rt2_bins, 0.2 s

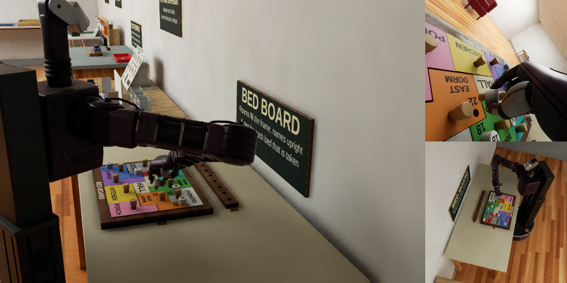R 327 -40 67, 17 32 -93, -21 94 28, 7, tips 11 30 105, 18 62 106, 5 36 63, -8 34 56, -18 33 50. Base. Camera -529 -1068 641, 69 65 -32, 68 -73 0

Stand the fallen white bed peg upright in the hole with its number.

0 130 127 128 137 107 131 255 128 128 128 128 128 128 128 128 128 128 128 128 128 128 128 128 128 128
